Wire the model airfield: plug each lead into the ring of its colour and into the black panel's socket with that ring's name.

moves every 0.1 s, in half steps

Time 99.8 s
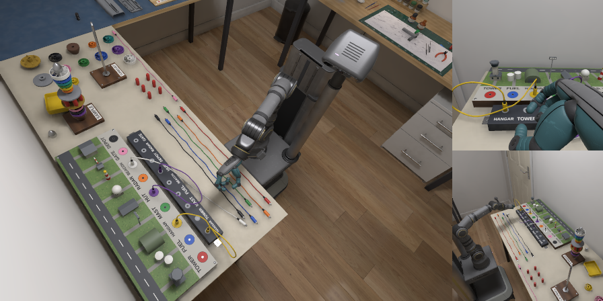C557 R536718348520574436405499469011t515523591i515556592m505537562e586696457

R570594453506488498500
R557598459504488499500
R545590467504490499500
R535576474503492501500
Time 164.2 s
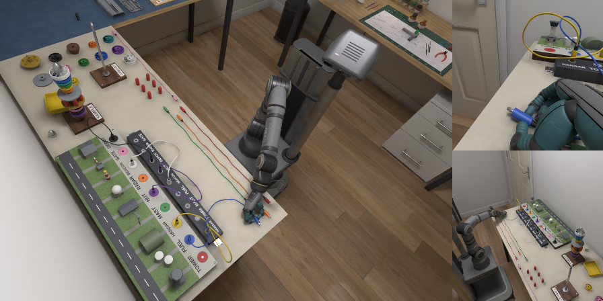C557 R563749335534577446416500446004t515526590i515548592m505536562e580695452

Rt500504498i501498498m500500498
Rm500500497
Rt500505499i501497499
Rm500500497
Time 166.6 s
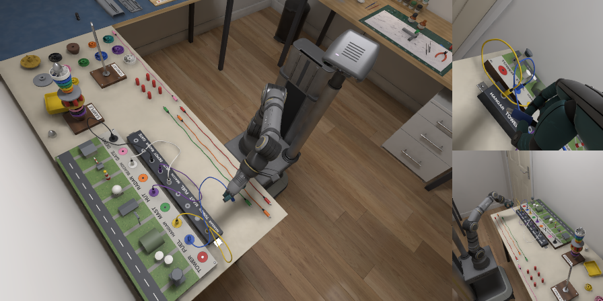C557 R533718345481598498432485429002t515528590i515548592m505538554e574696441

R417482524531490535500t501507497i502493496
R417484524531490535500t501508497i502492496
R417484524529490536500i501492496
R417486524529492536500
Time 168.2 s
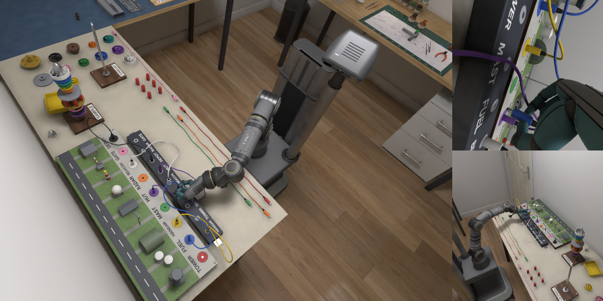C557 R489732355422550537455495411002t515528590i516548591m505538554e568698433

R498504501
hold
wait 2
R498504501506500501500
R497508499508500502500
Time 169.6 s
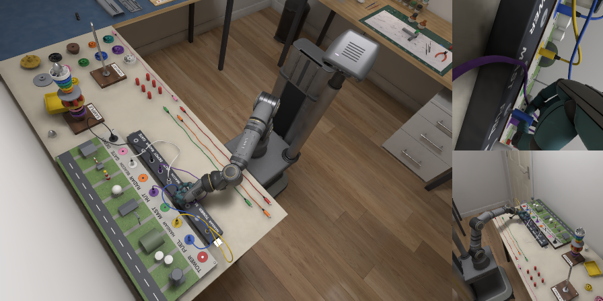C557 R489736355421547540455499411002t515528590i516548591m505538554e567699432

R502504499
R503504501t500505498i500495498
R501504504t501506498i501494497m500500499
R499504506t501507498i501493497
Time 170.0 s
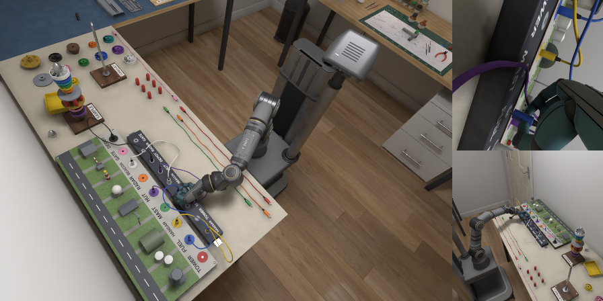C557 R489736355421547540455499411002t514528590i515548592m505538554e568699432

R494504506t501507497
R492504503t501508497i502492496
R492504498t501508496i502491495
R497504495
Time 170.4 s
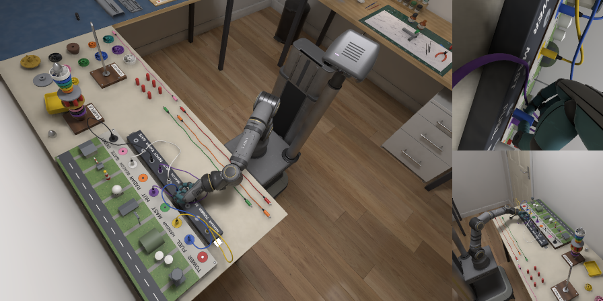C557 R489736356421547540455499411001t514529590i516548592m506538553e567699432

R501504497
R506504501
R502504503
R498504504
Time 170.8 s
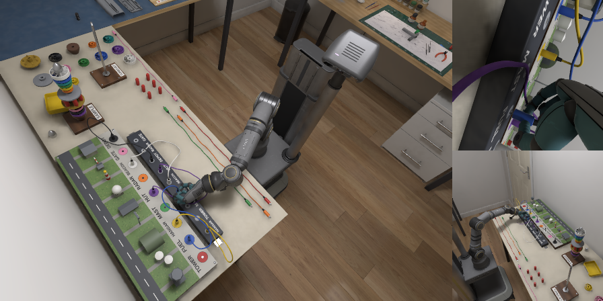C557 R489737355421547540455499411001t514529589i516548592m506538553e568699432

hold
hold
hold
R501506504t502510496i501489494
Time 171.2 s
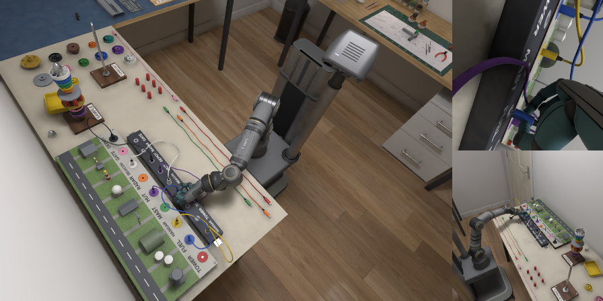C557 R489737356421547540455499411001t514529589i516548592m506538553e568699432

R502508506t503518490i503482488m500500501
R502510506t504523485i503478482
R501512502t504523484i503477481
R497512499m500500499
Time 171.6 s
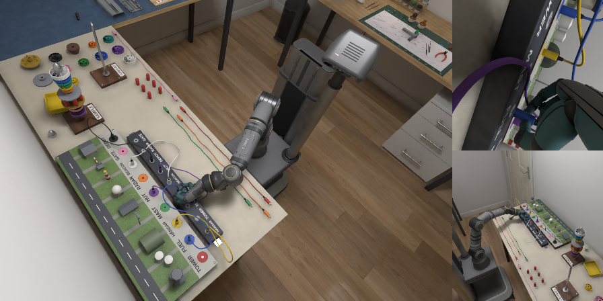C557 R489737356421547540455499411000t513531589i516548591m505538554e568698432

R496514498t505522485
R494512502
R496510505
R498510508
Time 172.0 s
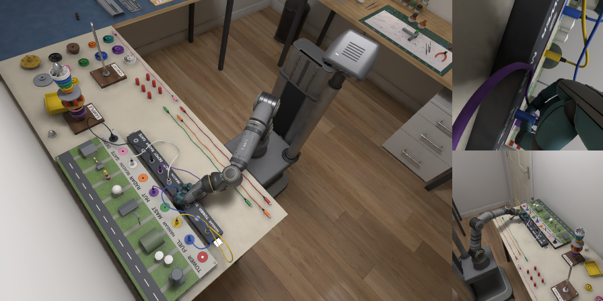C557 R489738356421547540455499411000t513531589i515548591m506537553e567699432

R500512507
R501512504
R500514500
hold
R498516501
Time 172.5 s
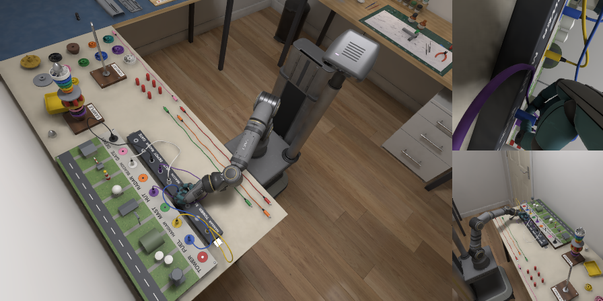C557 R489739356421547539454498411000t513531589i515548591m506537553e568699432

hold
hold
R498506501i506477482
R498498501t504516490i504482488m500500502
R498496501t503503498i501496497m500499506
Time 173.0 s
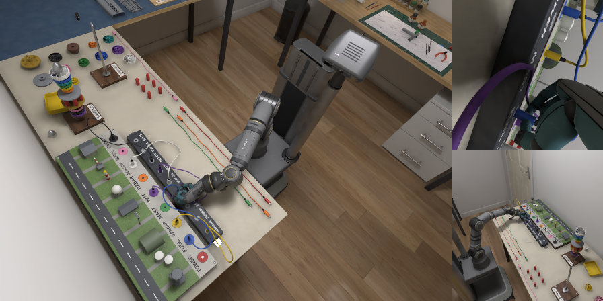C557 R489738356421548540454499411000t513531589i515548591m506537554e568699432

R498496501t501493501i499506500m500500507
R504494499t501492502i499508500m500500505
R513492494t500492501i499508500m500500505
R522484490t500496501i499504500
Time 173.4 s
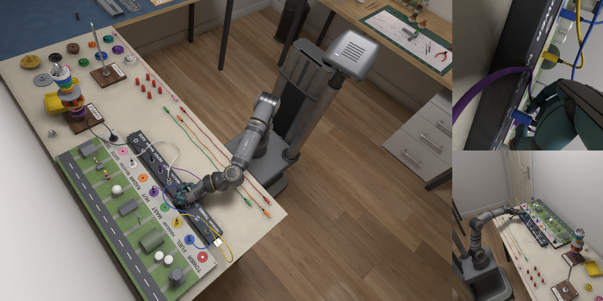C557 R491737355421547540455499411011t514523591i514557591m506537561e568699432

R527476487t500499500i500501500
R532454490i500499500
R532432498
R536406507499502498500
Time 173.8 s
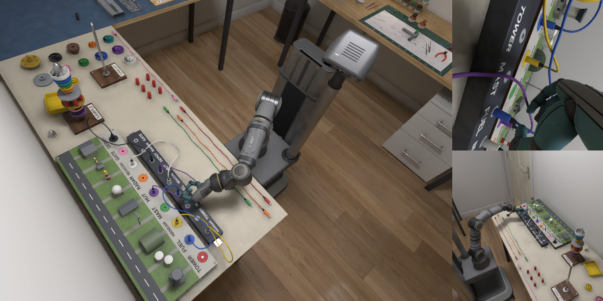C557 R496729354421547540455499411011t514523591i514556591m506537563e569698433

R534394518498504497500
R528402549496508493500t500503499i500497499m500500499
R516420581494512492500t500501500i500499500m499500500
R502450610493514490500t500503499i500497499m500500499
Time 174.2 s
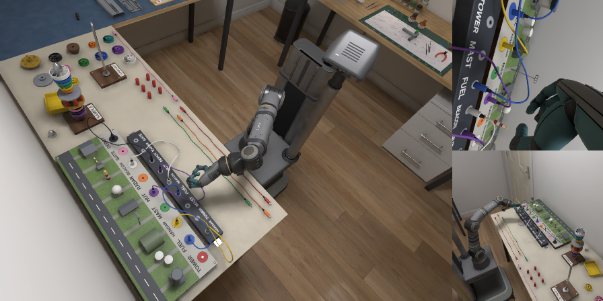C557 R501712363425551542450499413009t514524590i515555591m505537562e572696439

R489476623493516490500t500500501i500500501m500500501
R482492630492516488500
R478498633491518490500t500499500
R478498633491516490500
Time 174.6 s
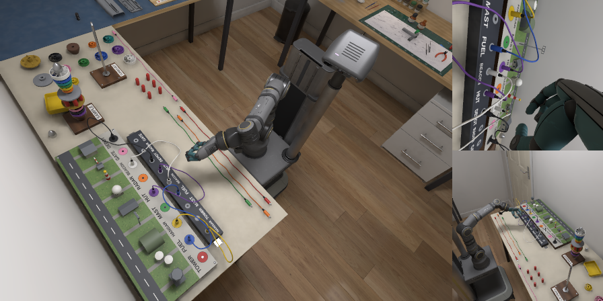C557 R499711383432557546443498418009t514524591i515555592m505536563e579695454

R478498633492516488500i500499500
R480498632492516488500t500501500e528514570
R480498624492516488500
R485500585494512492500e523510535
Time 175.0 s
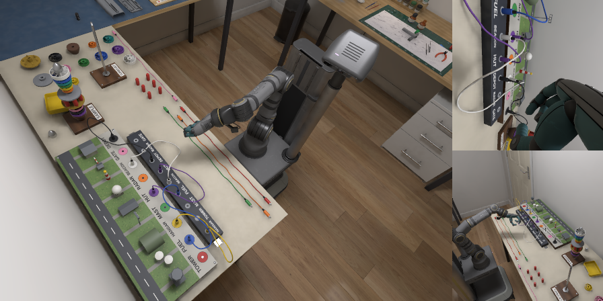C557 R496711409441565549435498424008t514525590i515554592m505536563e585697467

R492500542e524504503
Re525500483
Re525500476
R494506523499504498500
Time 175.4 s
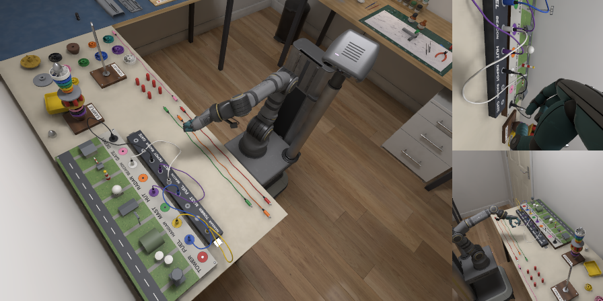C557 R496711412443566549433498425008t514525590i515554592m505536563e589698466

R486514565496508493500
R479534598493512490500
R478556607493514490500
R477580595493514490500
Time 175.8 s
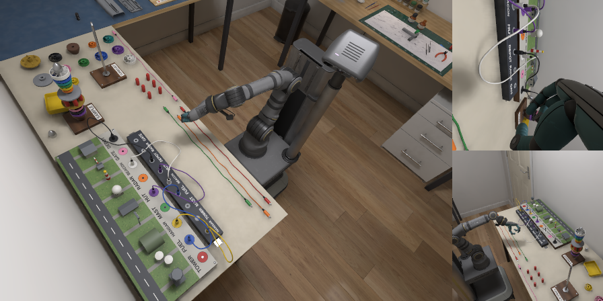C557 R493718428450570551428499430008t514525590i515554592m505536563e594700469

R479592579494512492500
R482592563494510492500
R485584549496508493500e519502492
R489562534
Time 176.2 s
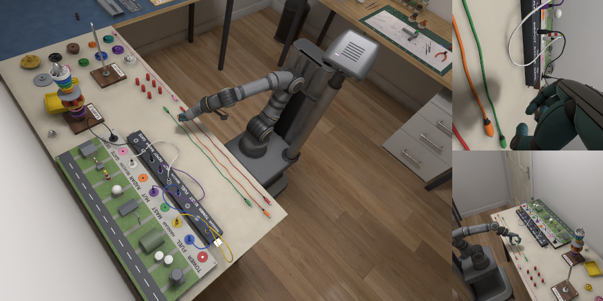C557 R490733439456574551424500435008t514525590i515554592m505536563e598701471

R495534518499504498500
R497512507
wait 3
R499500498
R498500497
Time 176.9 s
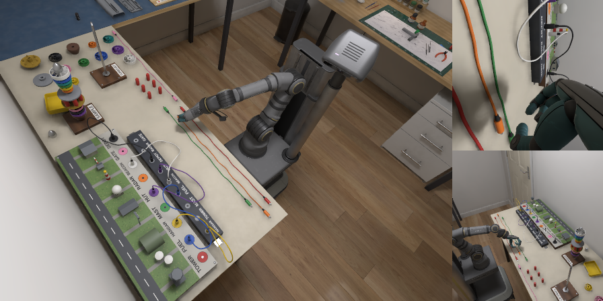C557 R490736441457574551423500436008t514525590i515554592m505536563e599701470

R498502497
hold
hold
hold
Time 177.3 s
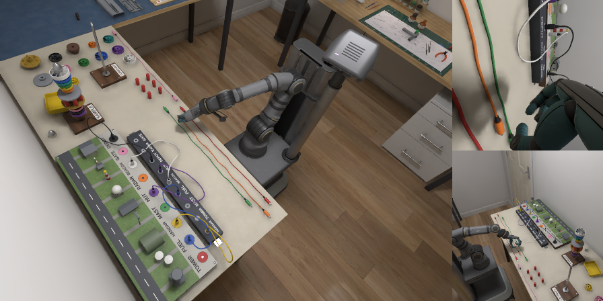C557 R490736440457574551423500436008t514525590i515554592m505536563e599701470

R490512507
R484526516
R475538524
R475542527499500498500
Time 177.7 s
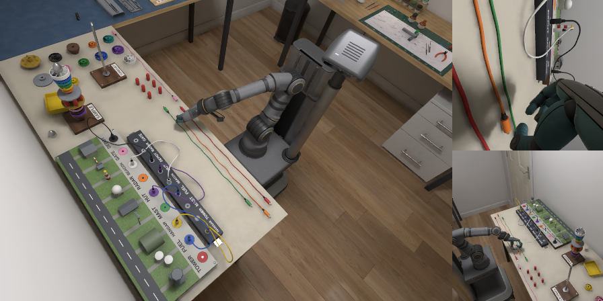C557 R487741443457574551423500436008t514525590i515554592m505536563e598701469

R477542520
R485540513
R491534508
R495528503
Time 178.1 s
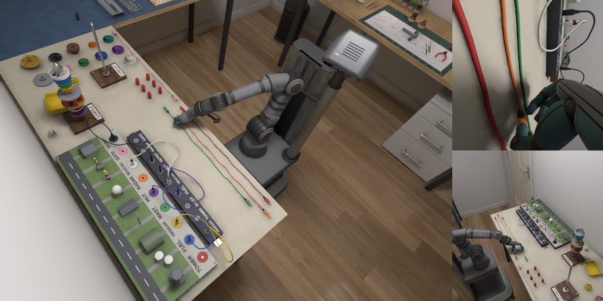C557 R485748446457575551423500436008t514525590i515554592m505536563e596700467

R498518501
hold
hold
Rt501504500i501495500
